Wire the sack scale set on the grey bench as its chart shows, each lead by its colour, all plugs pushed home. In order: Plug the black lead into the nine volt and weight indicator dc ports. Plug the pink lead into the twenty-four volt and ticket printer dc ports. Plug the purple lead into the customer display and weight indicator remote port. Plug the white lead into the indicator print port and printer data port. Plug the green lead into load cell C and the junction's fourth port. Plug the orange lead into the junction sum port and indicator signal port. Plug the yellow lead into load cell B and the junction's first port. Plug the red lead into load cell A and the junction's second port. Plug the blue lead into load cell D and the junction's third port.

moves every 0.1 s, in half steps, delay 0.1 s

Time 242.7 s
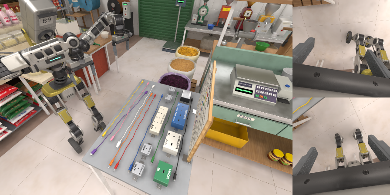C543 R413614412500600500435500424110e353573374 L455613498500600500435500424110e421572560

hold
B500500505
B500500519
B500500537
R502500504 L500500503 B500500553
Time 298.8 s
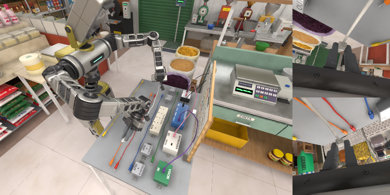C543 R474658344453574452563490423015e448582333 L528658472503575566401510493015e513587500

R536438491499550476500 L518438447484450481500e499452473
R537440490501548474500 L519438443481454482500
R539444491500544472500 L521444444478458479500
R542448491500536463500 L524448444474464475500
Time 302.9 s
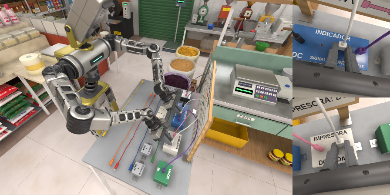C543 R534666342563572473461500408015e442596327 L557667394565571472461500408015e513600474

L499512502
hold
R500514500 L499512502
R500518500 L499518502
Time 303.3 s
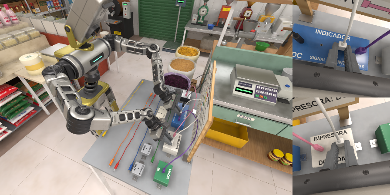C543 R534666342564572473461500408015e442596327 L557667394565571472460500408015e513600475

R500524500 L499524502
R500528500 L499528502
R500532500 L499532502
R500532500
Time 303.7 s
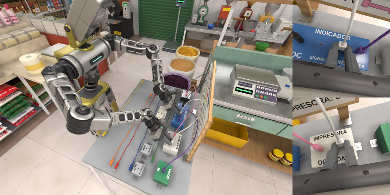C543 R534667342564572473460500408015e442597327 L557668394566570472461500408015e512601474

L499524502
hold
hold
R500516500 L500516503
R500508500500500506512e502490501 L500508503503500505512
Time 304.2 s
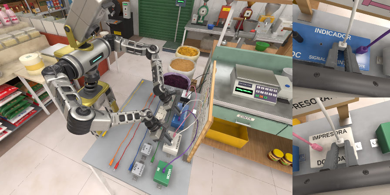C543 R534667342564572473460500408015e442597327 L557669394566570472461500408015e512601474

R500506500 L499506502
hold
hold
R500496500 L500496500
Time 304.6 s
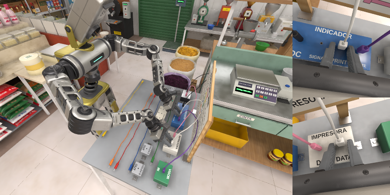C543 R534668342563573473460500408027e442596328 L557670394564571473461500408027e512601474

R493488502 L495488503
R482476506 L485476508
R470458511498498499500 L471458515501502498500e506468526
R460446513497494503500 L462446523504506498497e507458532
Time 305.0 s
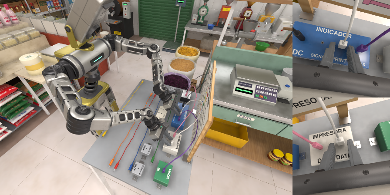C543 R532665343563573473461500408027e440593325 L554666395564572473460500408027e513598477

R460450510494484510500 L469450537515512504500e507450538
R465462502490474521500e486476491 L483460548527522512500e502444538
R472480492487462534500e487450497 L499478560540532518500
R479490485485452542500 L511488567549538520500
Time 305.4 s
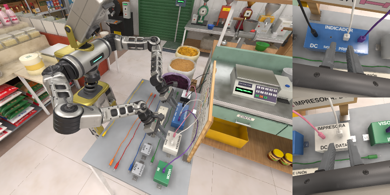C543 R524656345560577476471493405027e435588322 L549657402560576474452508413024e514589484

R483496480482450545500 L519494574552542523500
R481502479481448547500 L519496576553542524497
R481502479481446547500 L519498576556544524500
R481504479481446547500 L519502576556544524500
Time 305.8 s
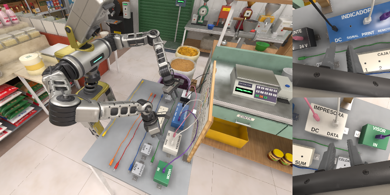C543 R520654341536592484518477404027e437578325 L553655420539592494423529442021e513581489

R480514478481448547500 L522512576554544522500
R479524475481448547500 L523522578554544522500
R481534473481448547500 L522532576554544522500e503516466
R481540473481446547500 L523538578554542522500e501518462
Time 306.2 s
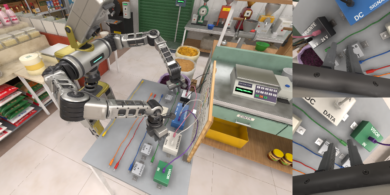C543 R515658335509598481560479423027e445581331 L558658436525594522406529483021e514583484

R482540472480446546500 L523542578554542522500
R484538473480448546500 L525540576554544522500
R485536474482452543500 L524536570550540521500e501550477
R488532477485458537500 L522530561544534519500
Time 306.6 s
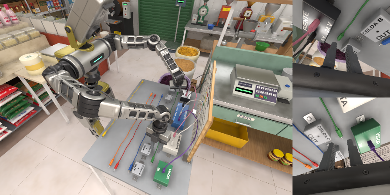C543 R512665330488594469586494450027e452586337 L562665451522585548403515518021e514588478

R491522482488468527500 L517522545532526514500e498542493
R495514488493480518500e511522515 L511512527519518508500e497522503
R497506495495490509500 L504506514510508503500
L502502504
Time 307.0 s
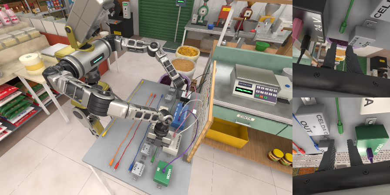C543 R510670326477587457595511472027e457592343 L566670461524574563408497539021e513596476

hold
hold
R500504497 L501504498
R500510497 L501510498498500499500
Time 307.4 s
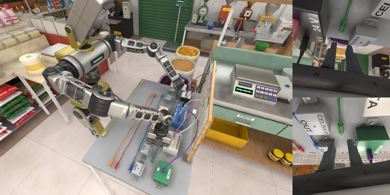C543 R510671326477587456596512474027e457593343 L567671461525573564408496540021e513597476

R500518500 L500518497497502500500
R502522501 L498524499497502500503
R500528500 L500530500497500500500
R500532500 L501532498497500500500
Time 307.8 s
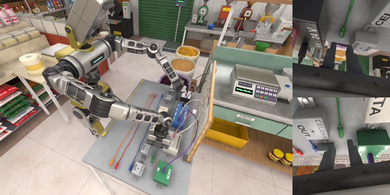C543 R510675326477587456596512473027e457595344 L567675461525574563409497540024e513599476

R500530500 L501530498497502500500
R500526500 L500526500
R500520500 L500518500497500500500
R500514500 L501512498
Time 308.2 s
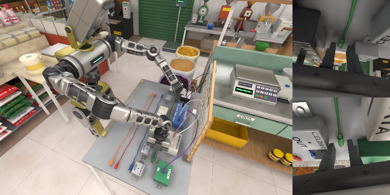C543 R510681326477587456596512474027e458600346 L567681461525575561409497541024e512603475

L500506500
hold
R500500500500500500473 L500500500500500500476
hold
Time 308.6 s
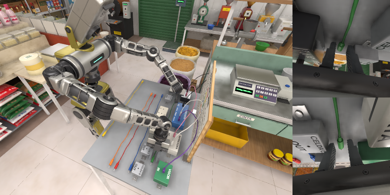C543 R510682326477587456596512474027e458601346 L567682461525575561409497541024e512604474

hold
hold
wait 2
R500490500500506497500 L500490500500496500500
R502478501500514494500 L501478498500490500500
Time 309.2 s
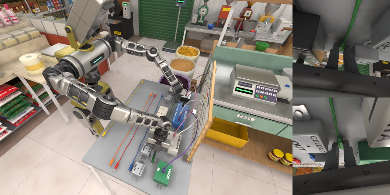C543 R510681326477587456595511472012e458601346 L567681461524575561408497540011e512604474

R503460500496528492500 L500462497500482497500
R501446498495540488500 L497448495498474496500
R494436500494546485500 L488436490495466493500
R483432501496550481500 L476432482491460489500
